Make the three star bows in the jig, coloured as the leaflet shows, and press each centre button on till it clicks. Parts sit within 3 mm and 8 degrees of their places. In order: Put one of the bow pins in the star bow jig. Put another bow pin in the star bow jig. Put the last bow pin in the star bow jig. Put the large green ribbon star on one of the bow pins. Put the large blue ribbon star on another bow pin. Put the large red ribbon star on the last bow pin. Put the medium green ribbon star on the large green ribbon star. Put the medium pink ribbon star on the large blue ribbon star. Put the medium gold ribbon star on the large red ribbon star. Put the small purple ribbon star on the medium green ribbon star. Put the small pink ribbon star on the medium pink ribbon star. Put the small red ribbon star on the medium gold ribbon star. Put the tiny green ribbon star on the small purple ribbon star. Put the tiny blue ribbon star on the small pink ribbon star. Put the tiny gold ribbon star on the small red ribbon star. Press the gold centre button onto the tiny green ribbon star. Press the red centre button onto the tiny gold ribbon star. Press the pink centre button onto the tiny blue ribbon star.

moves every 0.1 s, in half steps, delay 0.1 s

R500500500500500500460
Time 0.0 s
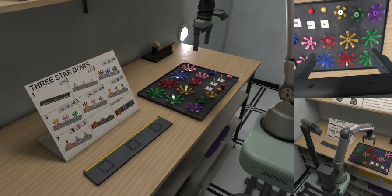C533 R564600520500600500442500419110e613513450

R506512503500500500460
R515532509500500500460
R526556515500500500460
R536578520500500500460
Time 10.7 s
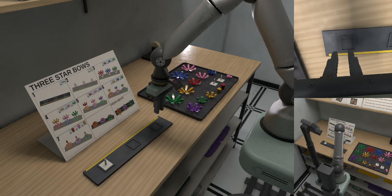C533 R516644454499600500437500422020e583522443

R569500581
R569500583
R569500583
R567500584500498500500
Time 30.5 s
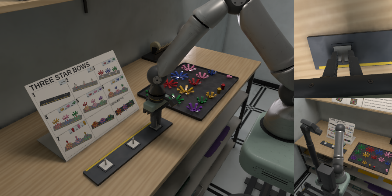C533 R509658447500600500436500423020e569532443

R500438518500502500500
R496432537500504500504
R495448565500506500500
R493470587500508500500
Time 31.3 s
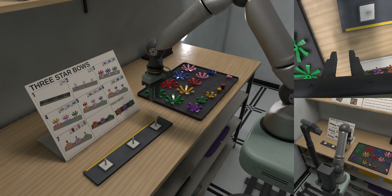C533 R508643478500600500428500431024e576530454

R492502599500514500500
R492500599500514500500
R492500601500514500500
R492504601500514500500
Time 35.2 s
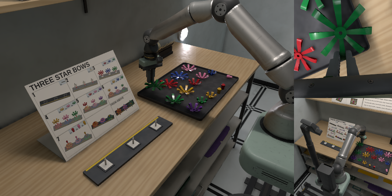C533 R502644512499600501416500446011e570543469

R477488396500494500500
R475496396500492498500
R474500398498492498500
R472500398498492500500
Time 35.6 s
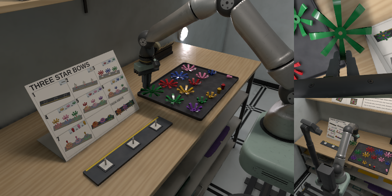C533 R497643489500600500419500442011e568538458

R470500399500492500500
R468500399500490500500
R466500399500490500500
R464500399500490500500
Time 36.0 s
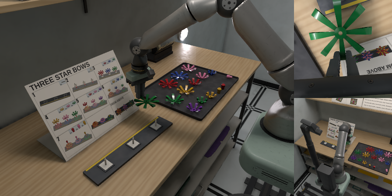C533 R490643469500600500423500437011e564537449

R462500399500490500500
R460500402500492500500
R458500404498492500500
R456500404498492500500
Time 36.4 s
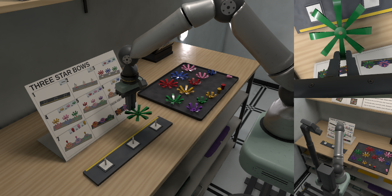C533 R481643447500600500427500432011e559540439

R454502404500492500500
R452500402500492500500e468534461
R452500404500492500500e466538461
R450504407500492502500e465544455
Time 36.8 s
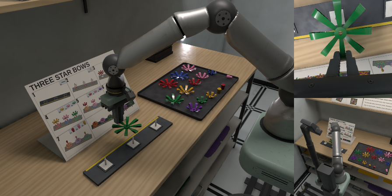C533 R470643426501600500432500427011e551548430

R450508407500492502500
R453512412500494500500
R456518424500496500500
R469526449
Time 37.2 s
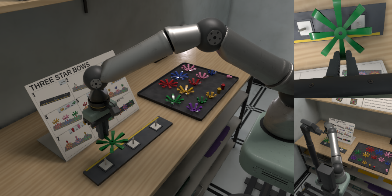C533 R458645404501600500436501423011e543561419

R483528476
R493516493
hold
hold
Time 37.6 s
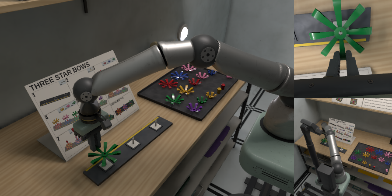C533 R455649401500600500436500423011e541566417

hold
R500514500
R500530502
R500538502500502500500
R500538500
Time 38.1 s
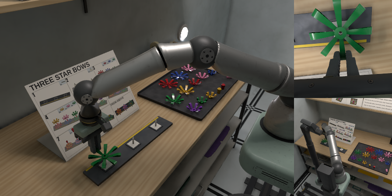C533 R455653401500600500436500424011e540568417

R502534500
R500526500
R500514500
R500506500
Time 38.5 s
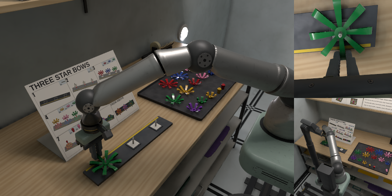C533 R455660401500600500435500424011e539571417

hold
hold
R500500500500500500510
hold
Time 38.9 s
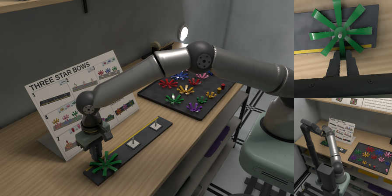C533 R455660401500600500435500424015e539571417

hold
hold
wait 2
R502476502
R505452508500500500503
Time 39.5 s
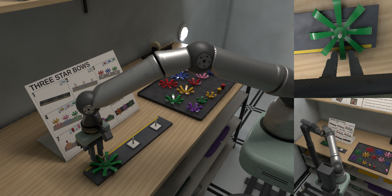C533 R456658401500600500435500424021e539569417

R513436531500498500500
R524436556
R536448579500498500500
R541470590500496500500
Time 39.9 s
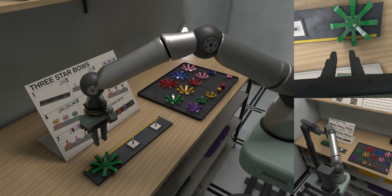C533 R461645412500600500436500423024e546556424

R544486598
R546494600500496498500
R546498600
R544500598500496500500
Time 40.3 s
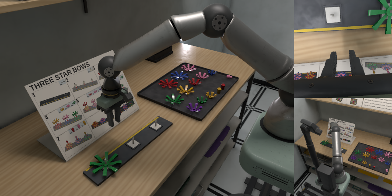C533 R472643434500600500438500421024e553546436

R544500598500496500500
R544498600500496498500e530480555
R544500600500496498500
R546500598500494500500
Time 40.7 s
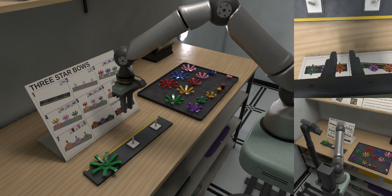C533 R482643456500600500441500419024e560541447

R546500598500494500500
R544500600500496500500
R544500600502496500500
R544498600502494500500
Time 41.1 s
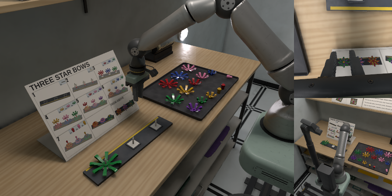C533 R493643478500600500444500417024e567538457

R544500600500494500500
R544502600500496500500
R546500598500496500500
R546500598500494500500
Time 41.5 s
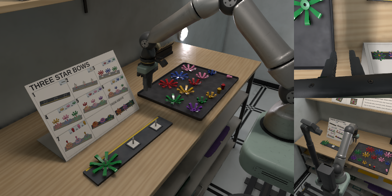C533 R503643500500600500448500415024e573538467

R544500600
R544500600500496498500
R546500600500494498500
R546500600
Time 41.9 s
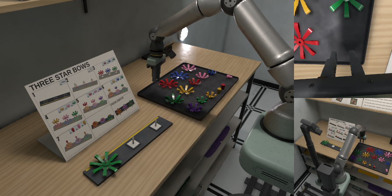C533 R515643525500600500452500412024e579542477

R544500600502496500500
R544500600502496500500
R544502598500496500500
R544502598500496502500
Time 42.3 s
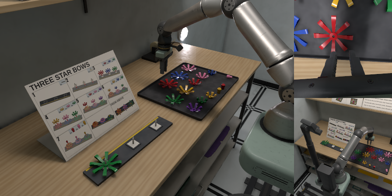C533 R526643547500600500454500411024e583548487

R544506598500496502500
R544512596
R541526588502498500500
R534538575502498500500
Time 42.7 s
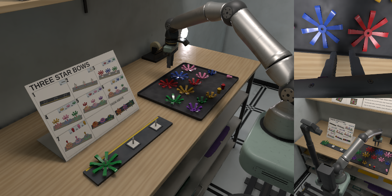C533 R534646565500600500456500410024e587559497

R521542546500498500500
R508540519
R501522506
R500506502
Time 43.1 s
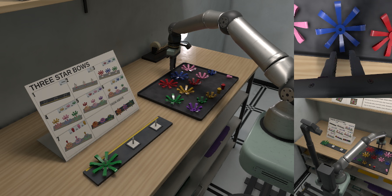C533 R537654572500600500457500410024e587567502

hold
hold
R500512500
R500524500
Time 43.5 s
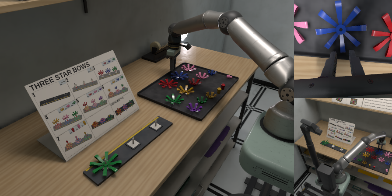C533 R537655572500600500457500410024e587568502

R500532500
R500532500e501516508
R500526500e503514508
R500520500
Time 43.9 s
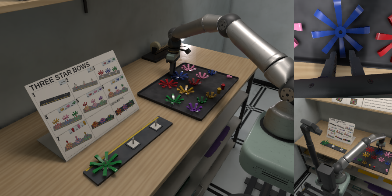C533 R537662572500600500457500410024e587571503

hold
hold
R500500500502500500482
R500500500
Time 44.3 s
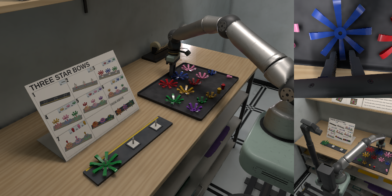C533 R537663572500600500457500410012e587571503

hold
hold
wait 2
R500478500
R500454498
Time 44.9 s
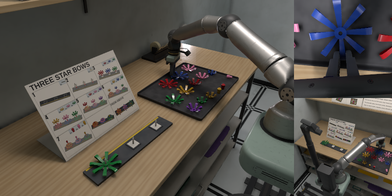C533 R537661572500600501457501410011e587570503

R494434481
R484424461498502498500
R473434436
R468456419500504500500
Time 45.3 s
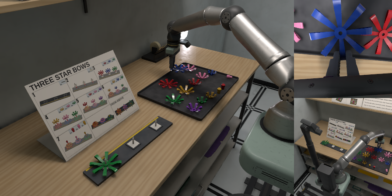C533 R534646564500600500456500410011e587558497

R464474407
R462486403500504500500
R462496403498504500500
R462498403498504500500
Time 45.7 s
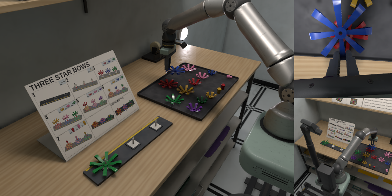C533 R525643543500600501453500412011e585546486

R462500403500506500500
R462500401500506500500
R462500403500506500500
R462500403500506500500
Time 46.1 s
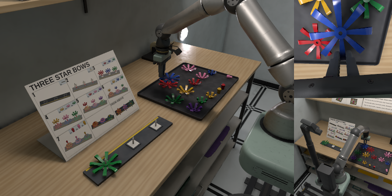C533 R515643518500600501449501414011e580539475

R462500401498506500500
R462498403498504500500e484486463
R462500403500504500500e484490463
R462500403500506500500
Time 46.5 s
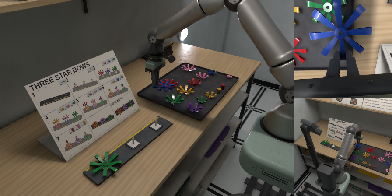C533 R507643500500600501446500416011e576536466

R464500401500506500500
R462500403500506500500
R462500403498506500500
R462500403498506500500
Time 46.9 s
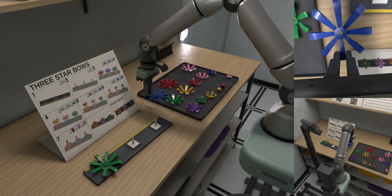C533 R497643475500600500441500419011e571535456

R464500403500504500500
R462500403500504500500
R462500403500504500500
R462500403500504500500
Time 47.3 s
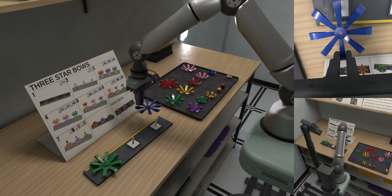C533 R490643456500600500439500421011e566536446

R462502403500504500500
R462506405500504500500
R465512409500504500500
R470518421
